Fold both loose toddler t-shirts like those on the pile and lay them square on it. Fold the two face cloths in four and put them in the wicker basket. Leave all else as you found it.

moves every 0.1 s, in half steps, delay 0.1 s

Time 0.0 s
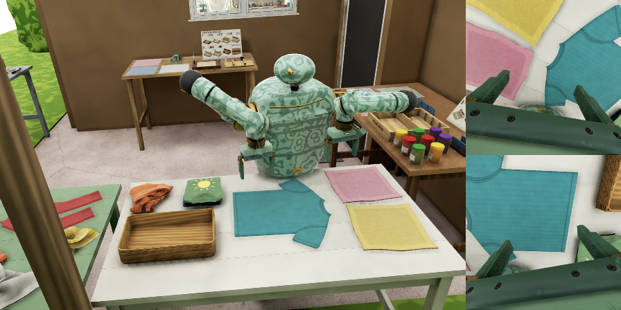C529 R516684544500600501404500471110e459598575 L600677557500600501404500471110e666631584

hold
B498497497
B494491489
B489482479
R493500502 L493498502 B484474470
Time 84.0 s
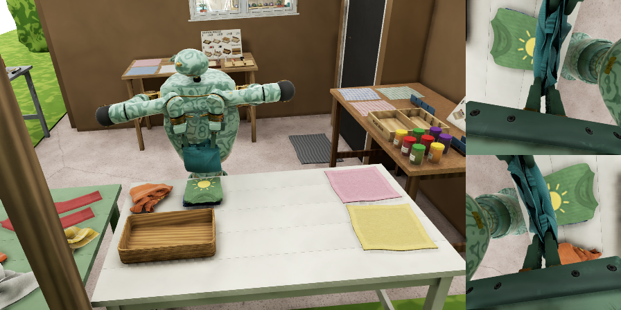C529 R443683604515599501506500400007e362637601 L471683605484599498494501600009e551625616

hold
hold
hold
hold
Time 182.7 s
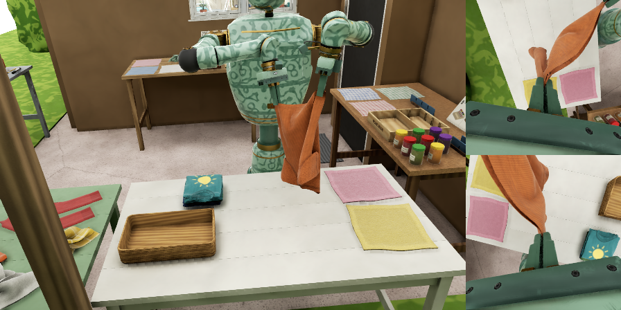C529 R539624576514595473414498449002e459579584 L571604537486599502541504591003e618566594

R498466524516490510500 L511514505500534494500
R498466524516490510500 L512516503500534494500
R500464525515490508500 L514518503500534494500
R500464525515490508500 L514518503499534496500
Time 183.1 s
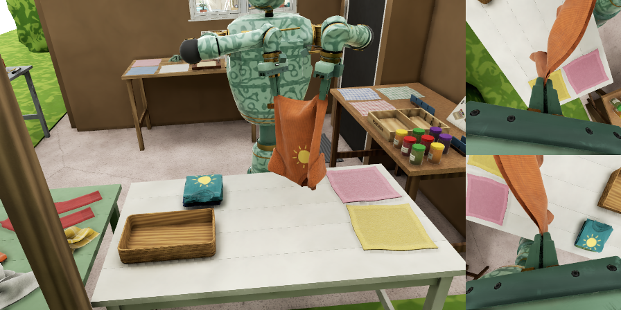C529 R539617581509599486419499442002e462571584 L574608537491599505564502577003e618569593

R499470520513492507500 L512512503499528496500
R500478515509494506500 L509508504499520496500
R500488508505496503500 L503506503499512498500
L502502500500504500500
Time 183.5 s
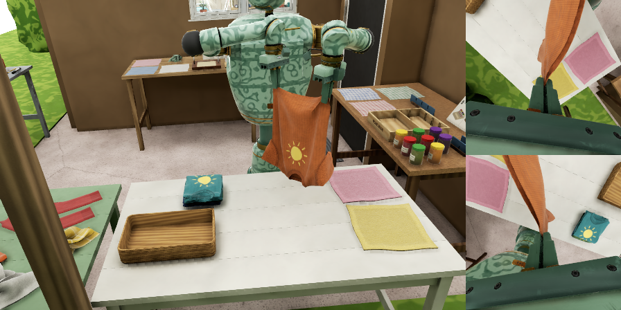C529 R539611585504600494422500438002e464565585 L576611538495600506577500563003e619572593

L500498500
hold
hold
hold
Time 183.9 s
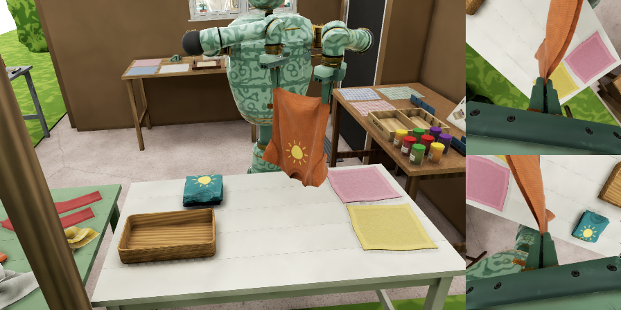C529 R539611585504600495422500438002e464564585 L576611538495600506578500563003e619572593

hold
hold
hold
hold
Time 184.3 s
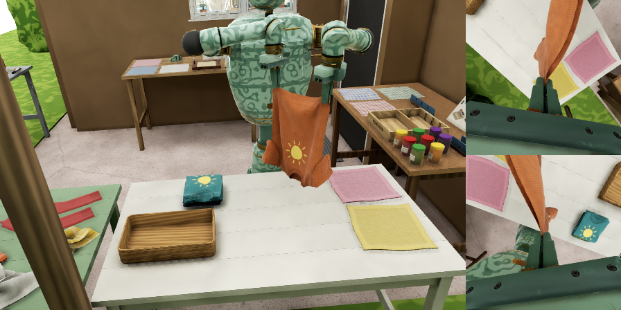C529 R539611585504600495422500438002e464564585 L576611538495600506578500563003e619572593

hold
hold
hold
hold
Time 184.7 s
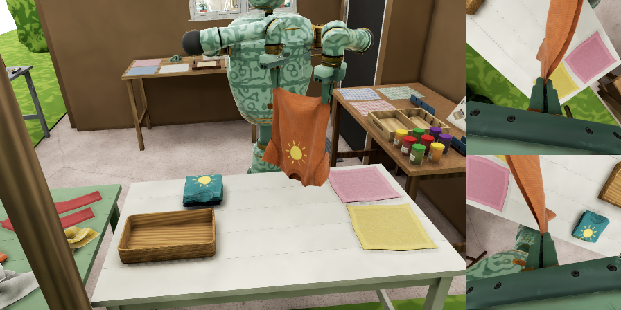C529 R539611585504600495422500438002e464564585 L576611538495600506578500563003e619572593

hold
hold
hold
hold
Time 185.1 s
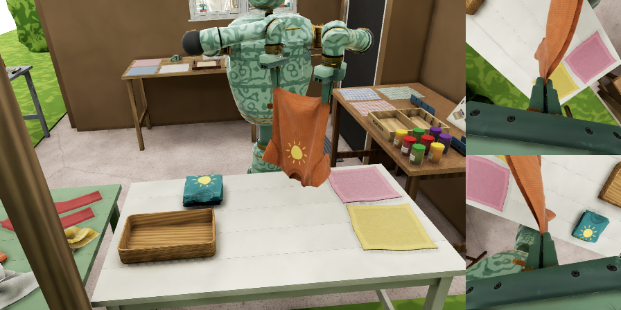C529 R539611585504600495422500438002e464564585 L576611538495600506578500563003e619572593

hold
hold
hold
hold
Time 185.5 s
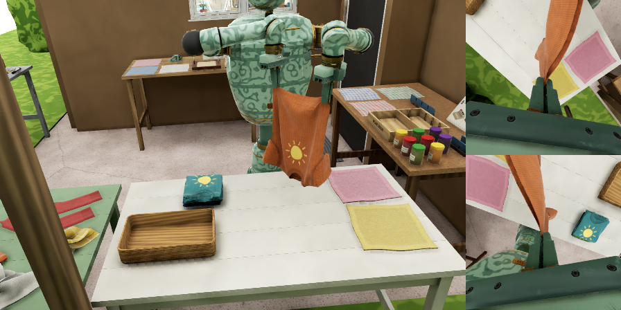C529 R539611585504600495422500438002e464564585 L576611538495600506578500563003e619572593

hold
hold
hold
hold
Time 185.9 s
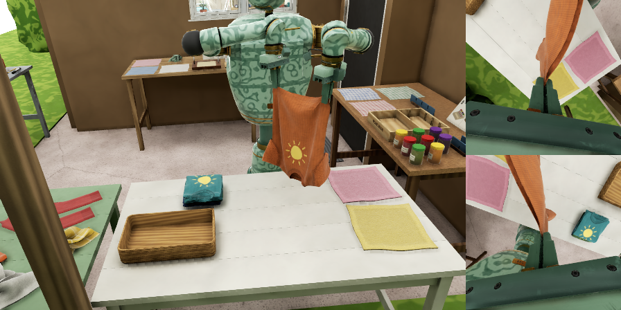C529 R539611585504600495422500438002e464564585 L576611538495600506578500563003e619572593

hold
hold
hold
hold
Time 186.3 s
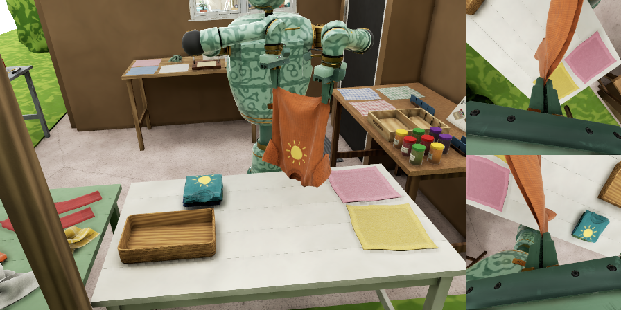C529 R539611585504600495422500438002e464564585 L576611538495600506578500563003e619572593

hold
hold
hold
hold
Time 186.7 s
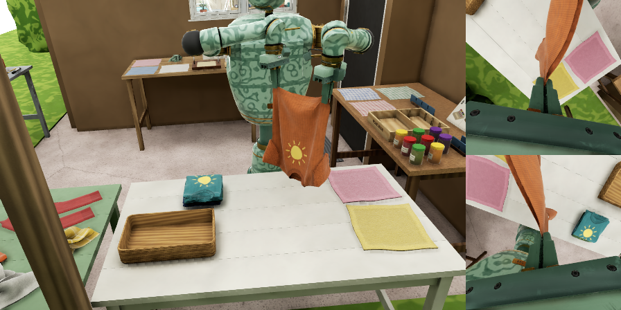C529 R539611585504600495422500438002e464564585 L576611538495600506578500563003e619572593

hold
hold
hold
hold
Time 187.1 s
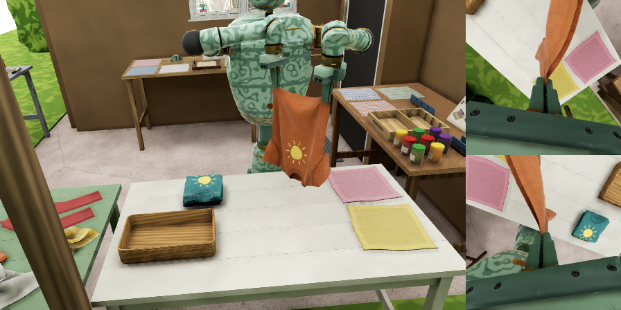C529 R539611585504600495422500438002e464564585 L576611538495600506578500563003e619572593

hold
hold
hold
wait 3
R513494505502504499500 L504494499500506498500
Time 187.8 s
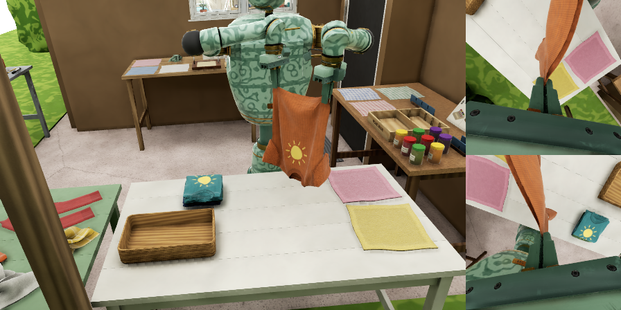C529 R539611585504600495422500438002e464564585 L576611538495600506578500563003e619572593

R528490511505510495500 L509490496501512494500
R543486517506516493500e530498495 L516488492502518490500
R553484519506518491500e536498495 L519486490503520488500
R557484520509520490500 L519484490503522488500
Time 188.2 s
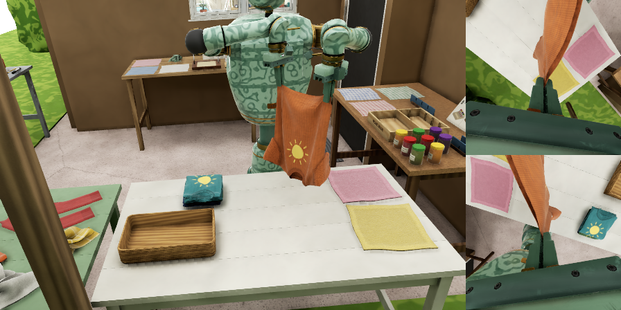C529 R544609587507600497417504444002e469563584 L578609537500600507582496557003e616570593

R555484520509520490500 L520484493503522488500
R555484520509520490500 L520484495503522486500
R557484518507520489500 L519484497503522486500
R558486516507520487500 L519486499503520486500
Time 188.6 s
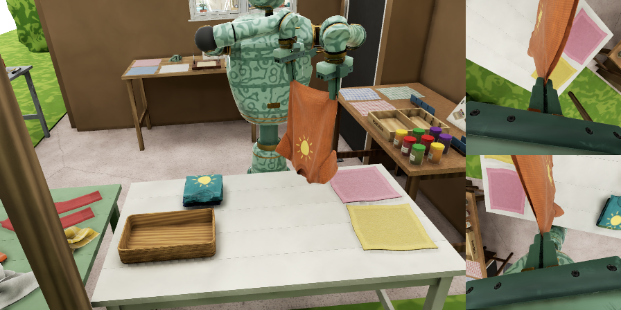C529 R556606591513599502410513457002e477561584 L583606535510599509590487542003e610568592

R556486514505520487500 L519486499501520488500
R556486514505518487500 L518488500499520487500e502486500
R558486514505518487500 L520488501500520485500e505478505
R558488514505518487500 L520488501501518486500e500478506
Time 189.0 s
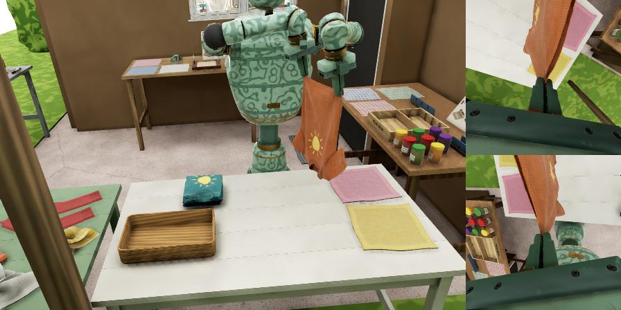C529 R569603594522597504407522472002e485559585 L587603534521598508594478527003e608565592

R557488512505518487500 L518486500501518488500
R559488513505518487500e532506504 L518486502501518486500
R557490512503516486500e534508504 L520490503501518486500e509490504
R547492510503514488500e528506505 L516492502500514490500e509488504
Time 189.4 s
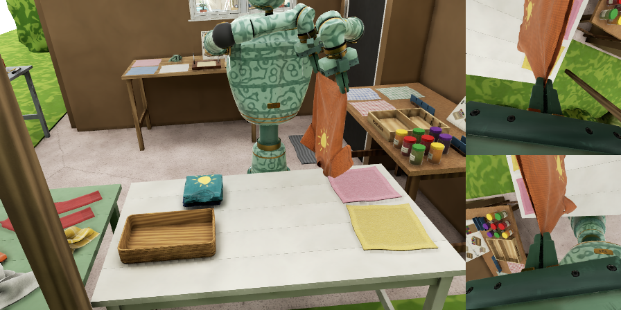C529 R582601597531595504406532486002e494560586 L591601534531595505594468514003e609562593

R530494505502510492500 L510494500500510494500e507490504
R514496503 L504496501
L500498502500502498500
hold
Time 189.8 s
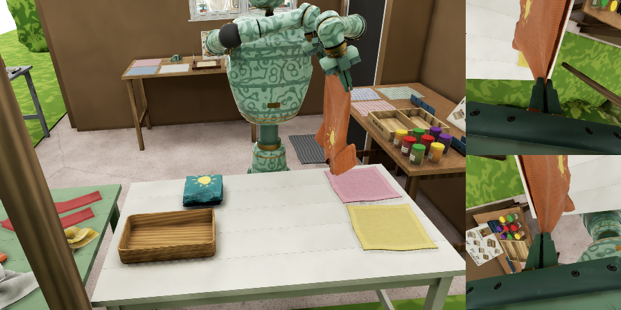C529 R589600598537593503407537493002e498560587 L594600534537593502593463506003e611560594

hold
hold
hold
hold
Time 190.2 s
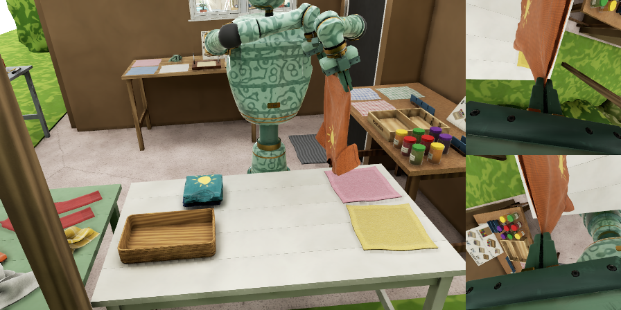C529 R589600598537593503407537493002e498560586 L594600534537593503593463506003e611560594

hold
hold
hold
hold
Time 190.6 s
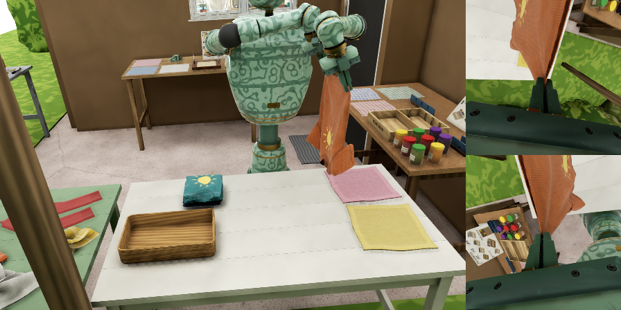C529 R589600598537593503407537493002e498560586 L594600534537593503593463506003e611560594

hold
hold
hold
hold
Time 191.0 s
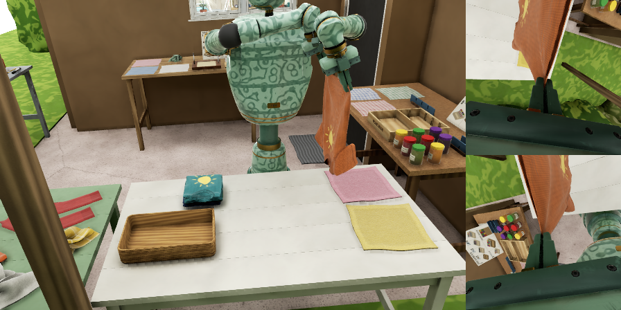C529 R589600598537593503407537493002e498560586 L594600534537593503593463506003e611560594

hold
hold
hold
hold
